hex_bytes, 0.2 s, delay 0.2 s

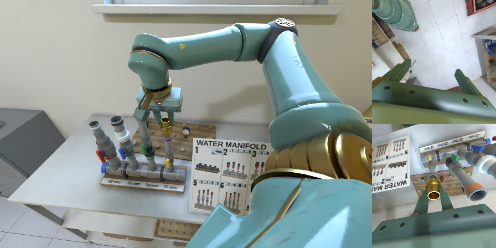R -64 291 360, 3 97 25, -100 1 9, 27. L -522 112 -386, 0 100 0, -70 0 -72, 110. Base. Head -46 40. Camera 641, 0 64 77, 100 0 0

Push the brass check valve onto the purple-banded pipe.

81F7F7874800800800FFF800800800800800800000800800800800800
